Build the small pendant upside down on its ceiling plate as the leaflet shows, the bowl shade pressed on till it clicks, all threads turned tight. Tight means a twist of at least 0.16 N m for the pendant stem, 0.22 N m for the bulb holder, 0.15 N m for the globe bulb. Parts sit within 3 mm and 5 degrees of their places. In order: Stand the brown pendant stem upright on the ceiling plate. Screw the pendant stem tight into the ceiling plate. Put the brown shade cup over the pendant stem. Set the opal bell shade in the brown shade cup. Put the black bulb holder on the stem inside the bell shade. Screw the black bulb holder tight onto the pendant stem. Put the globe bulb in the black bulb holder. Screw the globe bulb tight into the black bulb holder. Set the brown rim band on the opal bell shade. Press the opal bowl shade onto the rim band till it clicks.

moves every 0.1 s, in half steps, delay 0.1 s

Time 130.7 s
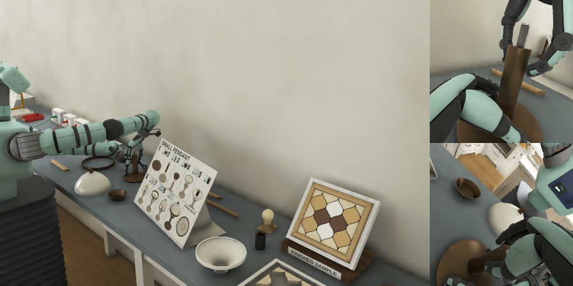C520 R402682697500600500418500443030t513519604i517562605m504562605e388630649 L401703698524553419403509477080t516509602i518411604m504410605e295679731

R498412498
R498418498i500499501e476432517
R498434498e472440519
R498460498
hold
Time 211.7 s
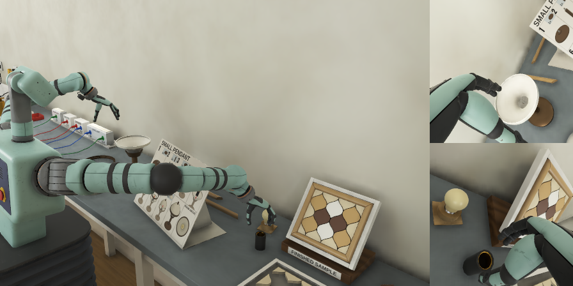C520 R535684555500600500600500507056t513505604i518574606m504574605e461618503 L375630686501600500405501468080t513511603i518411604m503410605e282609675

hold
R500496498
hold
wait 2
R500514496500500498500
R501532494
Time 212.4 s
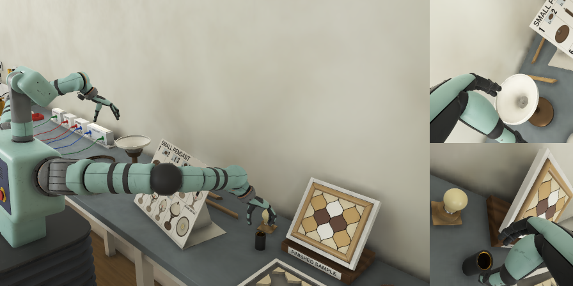C520 R535684555500600500600500507056t513505604i518574606m504574605e461618503 L375630686501600500405501468080t513511603i518411604m503410605e282609675

R501542494
R500544496
R500536498
R498528500
R498514498
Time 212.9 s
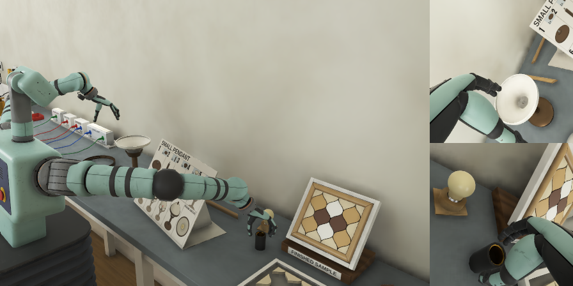C520 R536696554500600500600500507056t513505604i518574606m504574605e462624505 L375630686501600500405501468080t513511603i518411604m503410605e282609675

hold
hold
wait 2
Rt500507500i500495500m500494500
Rt500513500i500490500m500489500
Rt500513500i500489500m500488500
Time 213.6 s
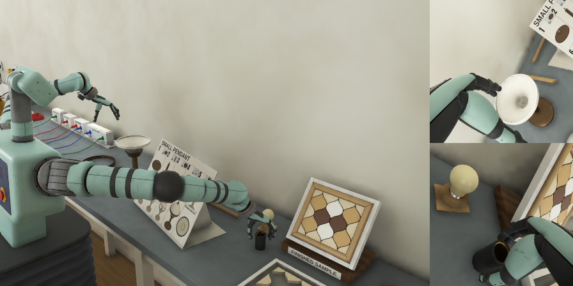C520 R536698554500600500600500507051t513508604i518571606m504571605e462625505 L375630686501600500405501468080t513511603i518411604m503410605e282609675

Rt500503500i500495500m500496500
Rt500510499i499494499m500497499
Rt502523494i499486497m500493498
R498496500498500500500t504537485i499476492m500486496
Rt504536483i499475491m500485495
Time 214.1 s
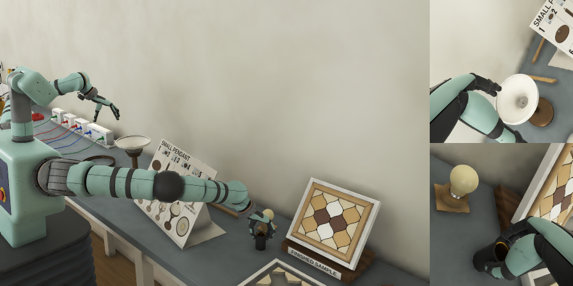C520 R536698554500600500600500507030t513519604i518562605m503563605e462625505 L375630686501600500405501468080t513511603i518411604m503410605e282609675

R498482498t504535484i499474491m501484495
R498460498t503531487i499476492m501485495
R496436498t502528489i500480494m501487496
R496414498t501523493i500484496m501490498
R496400500t500516496i501489498m501493499
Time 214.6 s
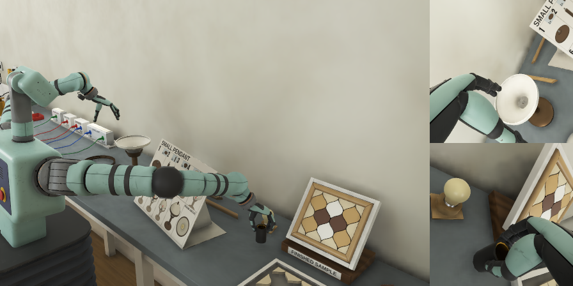C520 R536688554500600499600500507029t513520604i517561605m503562605e462621504 L375630686501600500405501468080t513511603i518411604m503410605e282609675

R496394500t500511498i500492499m500494499
R498390500t500508498i500494499m500495499
R498390498t500507499i499496499m500496499
R498392498
R498392498t501512498i500494499m500495499
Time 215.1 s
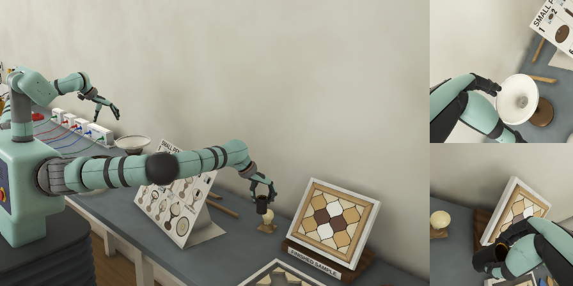C520 R536659554500600500600500507031t512517605i518561605m503562606e459609500 L375630686501600500405501468080t513511603i518411604m503410605e282609675

R496392500t501518496i500490498m500493498
R496396500t501519495i500489498
R498408500m501492498
R498426500t501517496
R498450498t501516496i499490498
